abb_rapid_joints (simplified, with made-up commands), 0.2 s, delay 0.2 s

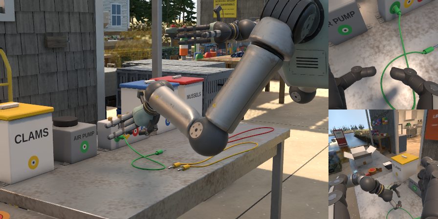R joints 23 29 4 134 -67 -3 166, 500 -57 1247, 44 89 -7, 89 -45 -5, 126, tips 0 -75 145, 23 74 147, 0 74 147, -23 74 147. L joints 22 22 -27 102 -42 -57 135, 646 87 911, 65 -27 -71, -50 -85 -13, 21, tips 0 20 129, 23 -100 132, 0 -19 130, -23 -100 132. Torso joints 787. Base. Camera -321 1404 1286, 53 -83 -17, -84 -54 0
T_ROB_R: MoveAbsJ [23.0,29.5,4.3,133.6,-67.2,-2.8,166.0], v10, fine, tool0;
T_ROB_R: g_MoveTo 126.1;
T_ROB_R: Set_thumb [0.0,-75.3,145.1];
T_ROB_R: Set_index [23.0,73.7,146.7];
T_ROB_R: Set_middle [0.0,73.7,146.7];
T_ROB_R: Set_ring [-23.0,73.7,146.7];
T_ROB_L: MoveAbsJ [22.3,21.7,-27.5,101.7,-41.7,-56.8,135.3], v10, fine, tool0;
T_ROB_L: g_MoveTo 21.3;
T_ROB_L: Set_thumb [0.0,20.2,129.3];
T_ROB_L: Set_index [23.0,-99.7,131.8];
T_ROB_L: Set_middle [0.0,-18.8,130.4];
T_ROB_L: Set_ring [-23.0,-99.7,131.8];
Set_torso [787.1];
Set_base [0.0,0.0,0.0];

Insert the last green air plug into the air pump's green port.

T_ROB_R: MoveAbsJ [23.0,29.5,4.3,133.5,-67.2,-2.8,165.9], v10, fine, tool0;
T_ROB_R: Set_index [23.0,73.6,146.8];
T_ROB_R: Set_middle [0.0,73.6,146.8];
T_ROB_R: Set_ring [-23.0,73.6,146.8];
T_ROB_L: MoveAbsJ [22.6,21.5,-27.3,100.9,-43.1,-55.3,134.6], v30, fine, tool0;
T_ROB_L: g_MoveTo 21.6;
T_ROB_L: Set_thumb [0.0,20.1,129.3];
T_ROB_L: Set_index [23.0,-102.6,129.0];
T_ROB_L: Set_middle [0.0,-19.2,130.4];
T_ROB_L: Set_ring [-23.0,-102.6,128.9];
Set_base [0.0,0.3,0.0];
